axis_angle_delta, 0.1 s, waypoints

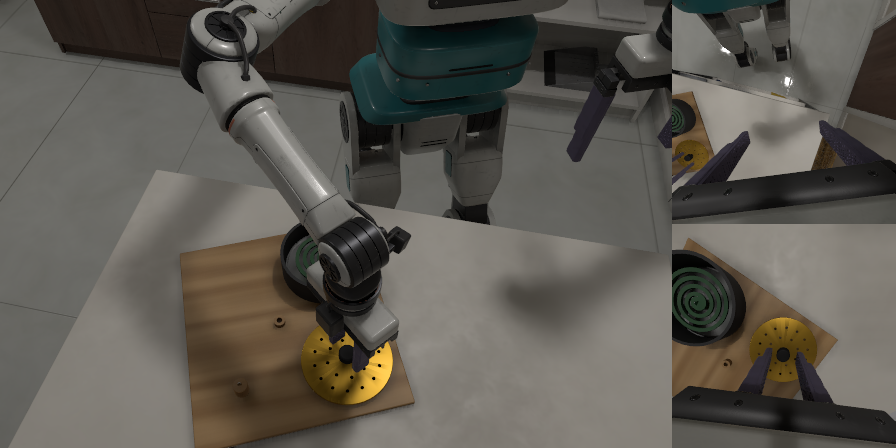R 567 -310 55, 0 0 -100, 89 46 0, 44. L 428 103 261, 0 0 -100, 0 100 0, 128. Base. Camera 881 -391 813, -57 11 -81, 19 98 0

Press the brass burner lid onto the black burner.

right position: 0.0 -0.2 -2.3; rotation: -0.59 0.79 0.15 0.4
left position: 0.0 0.0 0.0
base: 0.0 0.0 0.0
